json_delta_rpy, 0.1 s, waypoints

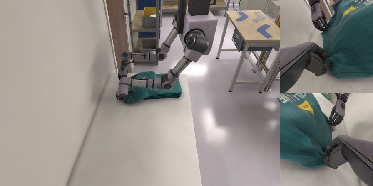R 540 -136 814, 0 0 -100, 26 97 0, 2, tips 17 46 118, 22 62 124, 5 65 124, -13 67 122, -32 67 109. L 545 131 815, 0 0 -100, -33 95 0, 3, tips 17 -46 118, 22 -62 123, 5 -66 123, -13 -67 122, -32 -68 110. Base. Camera 377 1218 1868, 2 -74 -67, -100 3 -6

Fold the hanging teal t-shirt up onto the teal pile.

{"right": {"position": {"x": -1.0, "y": -0.6, "z": -3.0}, "rotation": {"roll": 0.6, "pitch": 0.0, "yaw": 0.1}, "grip": 0.13, "thumb": {"thumb_x": -1.6, "thumb_y": -11.4, "thumb_z": 5.3}, "index": {"index_x": 0.0, "index_y": -0.6, "index_z": 0.9}, "middle": {"middle_x": 0.0, "middle_y": -0.9, "middle_z": -0.2}, "ring": {"ring_x": 0.4, "ring_y": -7.7, "ring_z": 0.0}, "little": {"little_x": 1.9, "little_y": -7.1, "little_z": 0.0}}, "left": {"position": {"x": -0.1, "y": 0.0, "z": -2.2}, "rotation": {"roll": -0.1, "pitch": 0.2, "yaw": -0.7}, "grip": 0.14, "thumb": {"thumb_x": -1.8, "thumb_y": 11.5, "thumb_z": 5.4}, "index": {"index_x": -0.1, "index_y": -0.1, "index_z": 1.2}, "middle": {"middle_x": 0.0, "middle_y": 0.7, "middle_z": 0.4}, "ring": {"ring_x": 0.4, "ring_y": 6.6, "ring_z": 0.0}, "little": {"little_x": 1.5, "little_y": 5.7, "little_z": 0.0}}, "base": {"forward": 0.4, "left": 0.0, "turn_left": 0.0}}
